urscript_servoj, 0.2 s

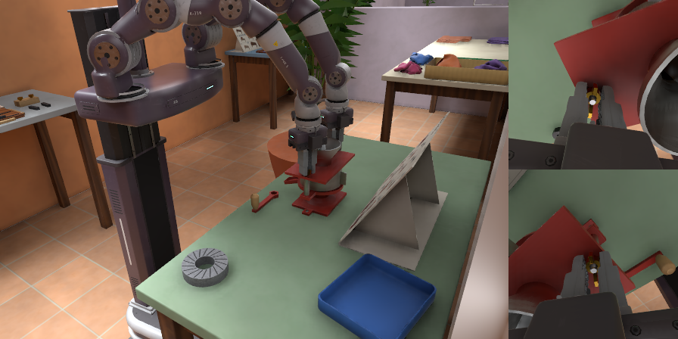R joints -26 55 22 68 0 34 62, 491 19 151, 0 0 -100, -59 -80 0, 15. L joints 1 50 28 71 0 31 -39, 516 201 151, 0 0 -100, -62 -79 0, 15. Torso joints 846. Base. Camera 804 -874 622, -43 79 -44, 89 46 -4
servoj([-0.4509, 0.9660, 0.3829, 1.1937, -0.0008, 0.5917, 1.0883]) # right
rq_move(213) # right
servoj([0.0251, 0.8703, 0.4875, 1.2451, 0.0000, 0.5351, -0.6884]) # left
rq_move(213) # left
set_torso([0.846])
set_base([0.000, 0.000, 0.0000])

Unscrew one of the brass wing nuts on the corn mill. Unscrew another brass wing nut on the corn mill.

servoj([-0.4491, 0.9653, 0.3849, 1.1917, 0.0023, 0.5944, 0.5602]) # right
rq_move(254) # right
servoj([0.0255, 0.8682, 0.4900, 1.2469, 0.0010, 0.5336, -0.1660]) # left
rq_move(254) # left
set_base([0.000, 0.000, -0.0001])
